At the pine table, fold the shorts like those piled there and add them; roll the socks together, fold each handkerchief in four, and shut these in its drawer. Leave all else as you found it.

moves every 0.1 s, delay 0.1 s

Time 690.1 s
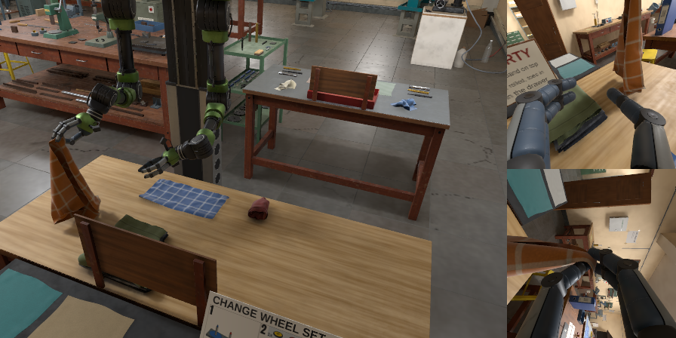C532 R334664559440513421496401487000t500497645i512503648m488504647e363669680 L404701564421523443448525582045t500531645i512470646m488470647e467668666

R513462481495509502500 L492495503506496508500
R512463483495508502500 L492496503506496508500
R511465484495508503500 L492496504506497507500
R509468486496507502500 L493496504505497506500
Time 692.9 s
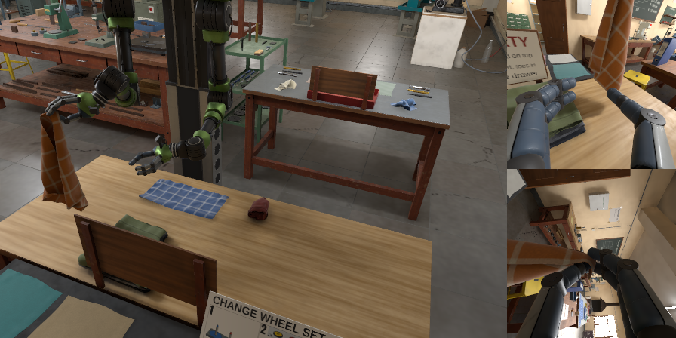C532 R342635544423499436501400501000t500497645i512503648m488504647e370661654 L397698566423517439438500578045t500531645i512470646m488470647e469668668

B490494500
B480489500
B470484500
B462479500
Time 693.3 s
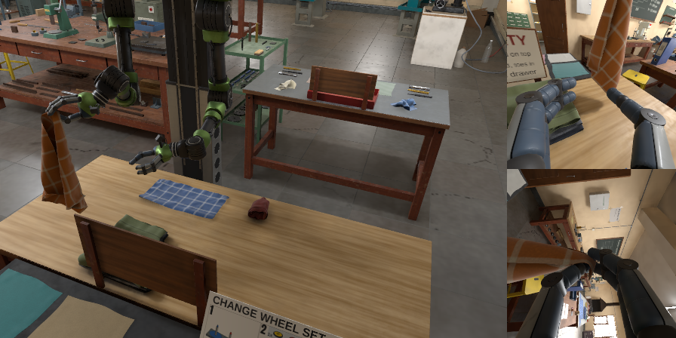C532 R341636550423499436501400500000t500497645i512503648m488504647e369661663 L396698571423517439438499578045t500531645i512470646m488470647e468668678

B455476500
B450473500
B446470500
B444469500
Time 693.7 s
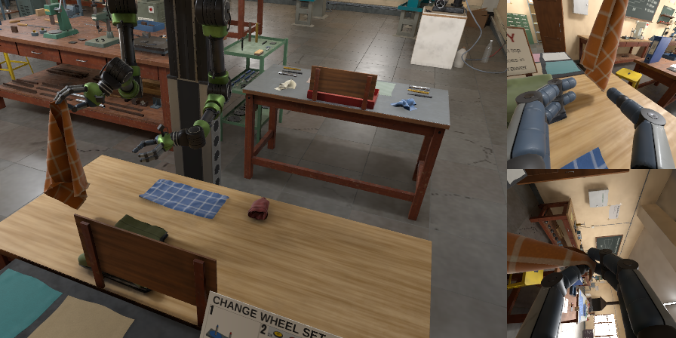C532 R338635575423499436501400501000t500497645i512503648m488504647e366661687 L393698596423517439438500578045t500531645i512470646m488470647e465668702

B442469500
B443469500
B445469500
B449472500
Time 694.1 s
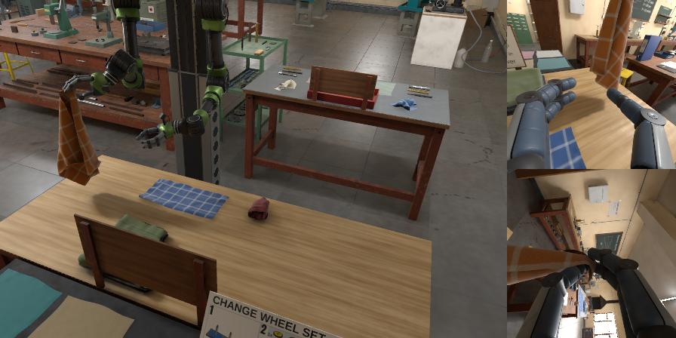C532 R334635603423499436501400501000t500497645i512503648m488504647e362661716 L389698624423517439438500578045t500531645i512470646m488470647e461668730

B454475500
B461479500
B469483500
B477487500
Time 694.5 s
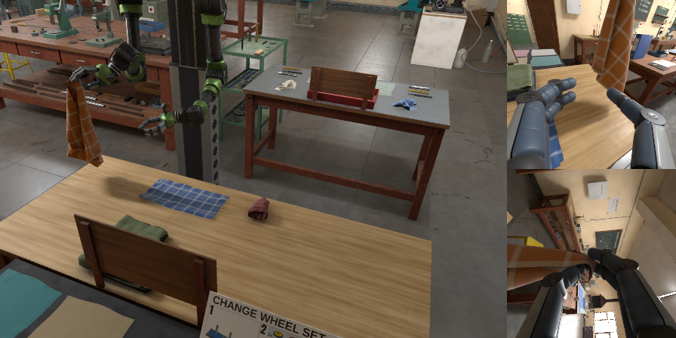C532 R331635626423499436501400501000t500497645i512503648m488504647e359661735 L386697647423517438438500578045t500531645i512470646m488470647e459668750

B486492500
hold
hold
hold
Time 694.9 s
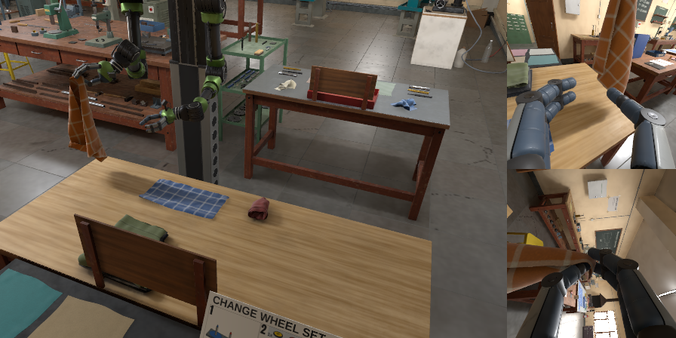C532 R330635631423499436501400501000t500497645i512503648m488504647e359661740 L386697653423517438438500578045t500531645i512470646m488470647e458668754

hold
hold
hold
hold
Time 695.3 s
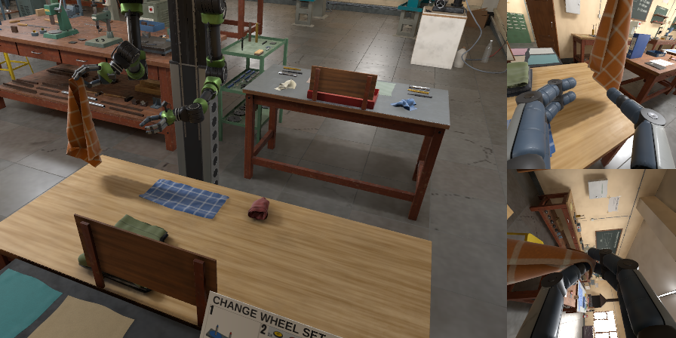C532 R330635630423499436501400501000t500497645i512503648m488504647e359661740 L386698651423517439438500578045t500531645i512470646m488470647e458668754

hold
hold
L500500500
hold
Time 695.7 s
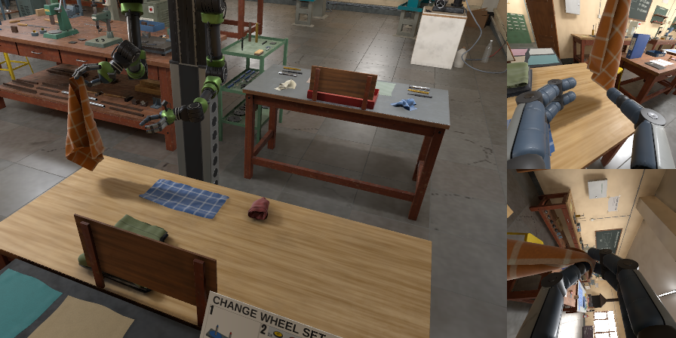C532 R330635630423499436501400501000t500497645i512503648m488504647e359661740 L386698652423517439438500578045t500531645i512470646m488470647e458668754

hold
hold
hold
hold
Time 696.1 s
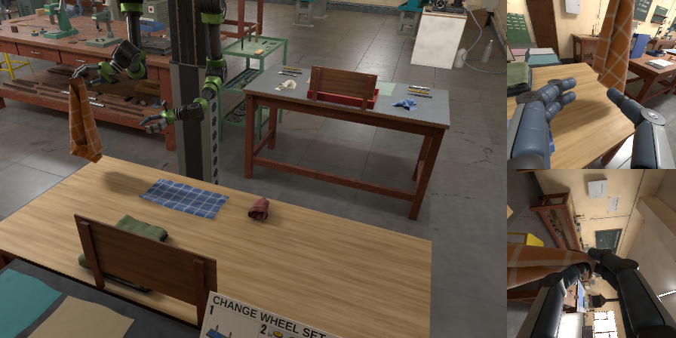C532 R330635630423499436501400501000t500497645i512503648m488504647e359661740 L386698652423517439438500578045t500531645i512470646m488470647e458668754

hold
hold
hold
R500499502
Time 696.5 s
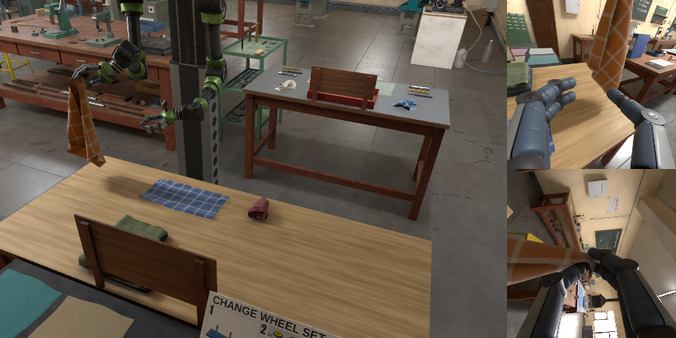C532 R330635630423499436501400501000t500497645i512503648m488504647e359661740 L386698652423517439438500578045t500531645i512470646m488470647e458668754

hold
hold
hold
hold
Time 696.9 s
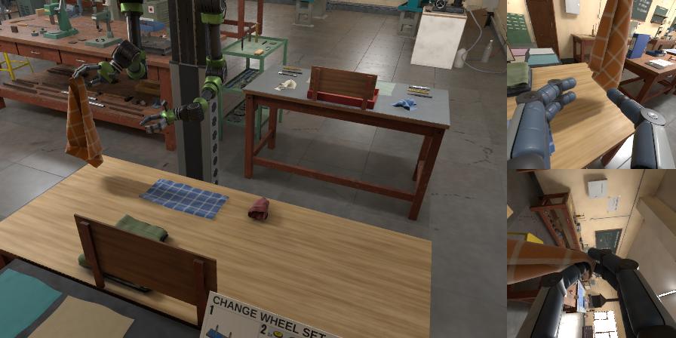C532 R330635630423499436501400501000t500497645i512503648m488504647e359661740 L386698652423517439438500578045t500531645i512470646m488470647e458668754

hold
hold
hold
hold
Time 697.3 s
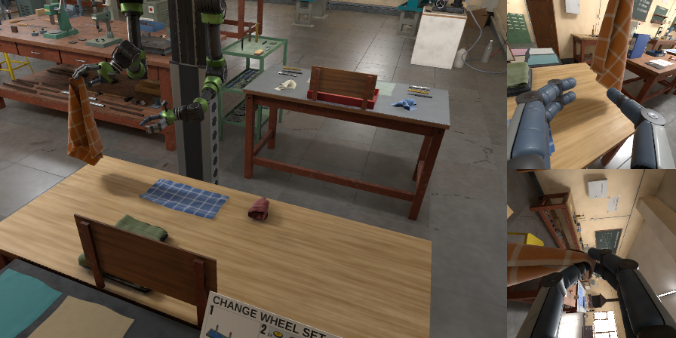C532 R330635630423499436501400501000t500497645i512503648m488504647e359661740 L386698652423517439438500578045t500531645i512470646m488470647e458668754

hold
hold
hold
hold
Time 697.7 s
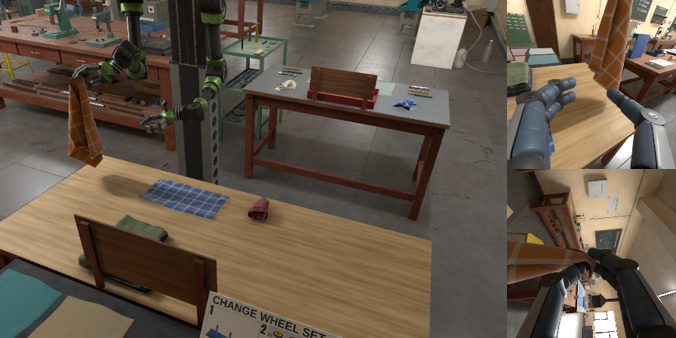C532 R330635630423499436501400501000t500497645i512503648m488504647e359661740 L386698652423517439438500578045t500531645i512470646m488470647e458668754

hold
hold
hold
hold
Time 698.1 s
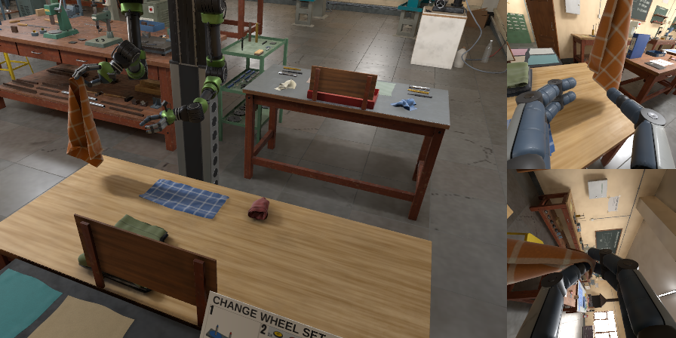C532 R330635630423499436501400501000t500497645i512503648m488504647e359661740 L386698652423517439438500578045t500531645i512470646m488470647e458668754

hold
hold
hold
hold
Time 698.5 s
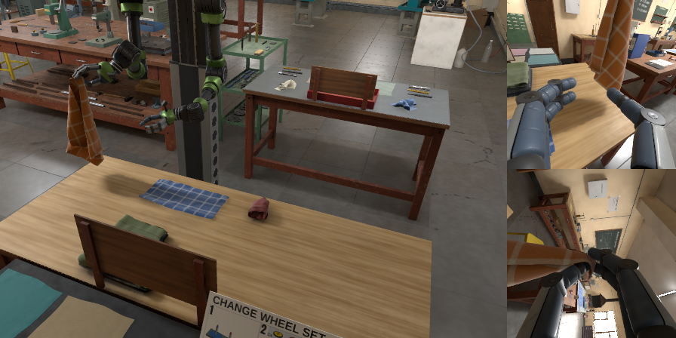C532 R330635630423499436501400501000t500497645i512503648m488504647e359661740 L386698652423517439438500578045t500531645i512470646m488470647e458668754

hold
hold
hold
hold
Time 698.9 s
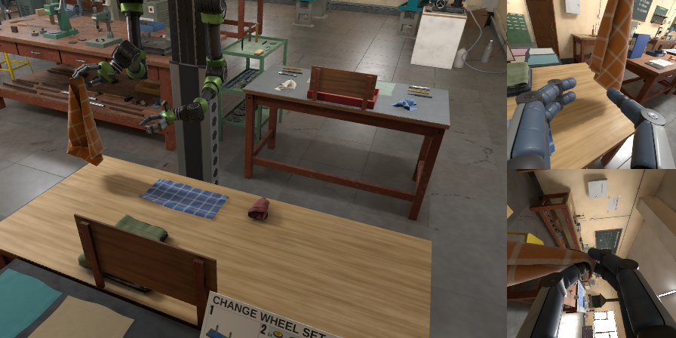C532 R330635630423499436501400501000t500497645i512503648m488504647e359661740 L386698652423517439438500578045t500531645i512470646m488470647e458668754

hold
hold
hold
hold
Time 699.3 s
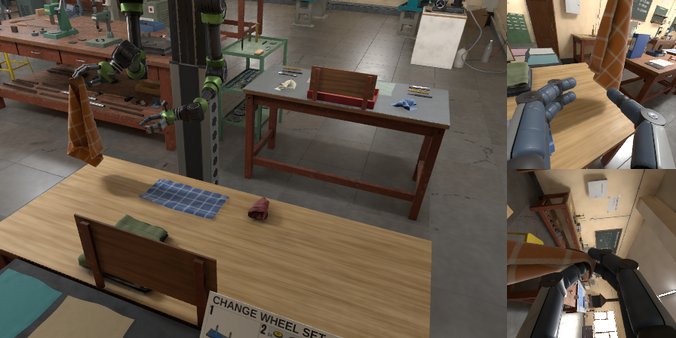C532 R330635630423499436501400501000t500497645i512503648m488504647e359661740 L386698652423517439438500578045t500531645i512470646m488470647e458668754

hold
hold
hold
hold
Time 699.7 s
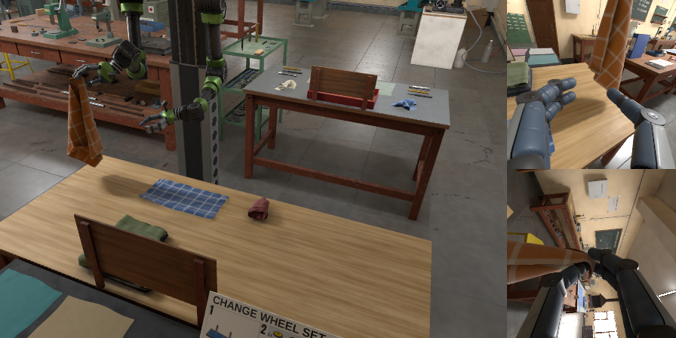C532 R330635630423499436501400501000t500497645i512503648m488504647e359661740 L386698652423517439438500578045t500531645i512470646m488470647e458668754

hold
hold
hold
hold
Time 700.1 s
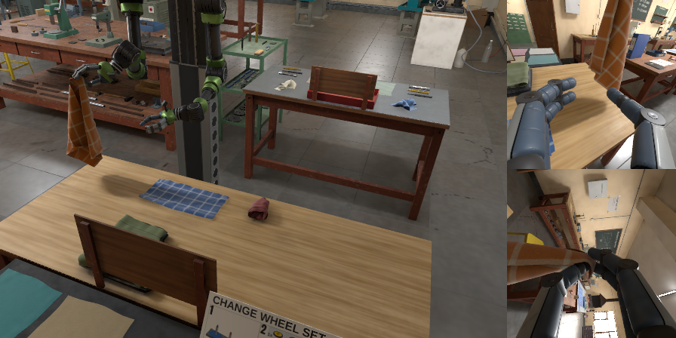C532 R330635630423499436501400501000t500497645i512503648m488504647e359661740 L386698652423517439438500578045t500531645i512470646m488470647e458668754

hold
hold
hold
hold
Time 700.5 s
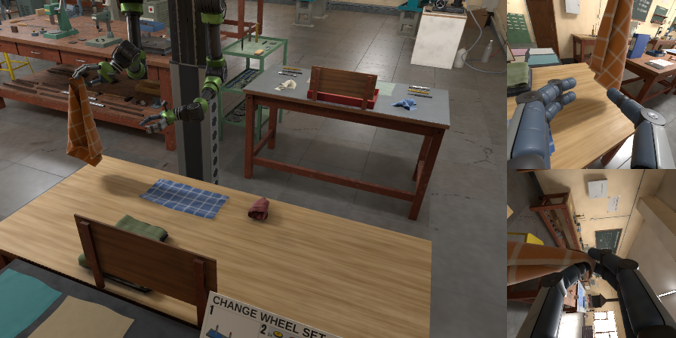C532 R330635630423499436501400501000t500497645i512503648m488504647e359661740 L386698652423517439438500578045t500531645i512470646m488470647e458668754

hold
hold
hold
hold
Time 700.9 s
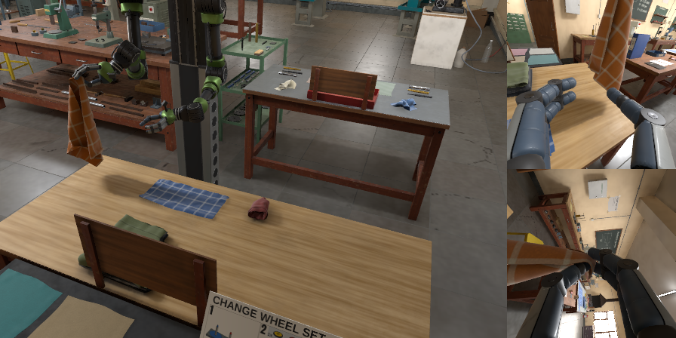C532 R330635630423499436501400501000t500497645i512503648m488504647e359661740 L386698652423517439438500578045t500531645i512470646m488470647e458668754

hold
hold
R500499501500501500500 L497500499t500498500i500501500m500502500
R500499501500503500500 L493502497499499500500
R501499501500505500500 L487504493498498500500t500492498i500505499m500506498
